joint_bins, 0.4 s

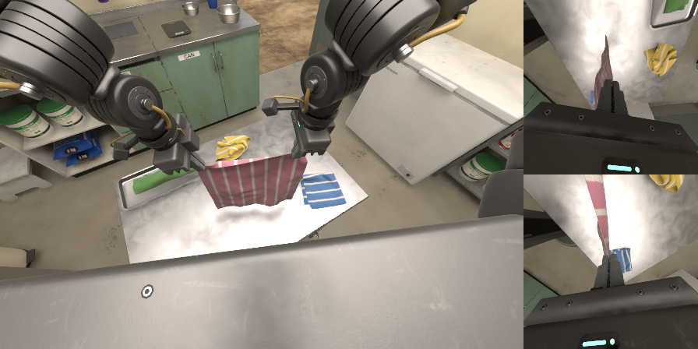R joints 123 22 -106 138 -63 12 116, 377 -119 1167, 9 7 -99, 100 0 9, 2. L joints 115 27 -100 140 -64 6 114, 377 123 1154, 8 -22 -97, 100 0 9, 2. Torso joints 855. Base. Head -7 60. Camera 115 3 1535, 49 -7 -87, -12 -99 1

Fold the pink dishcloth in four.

113 130 124 116 133 143 117 0 114 131 125 116 131 145 117 0 128 128 128 128 128 128
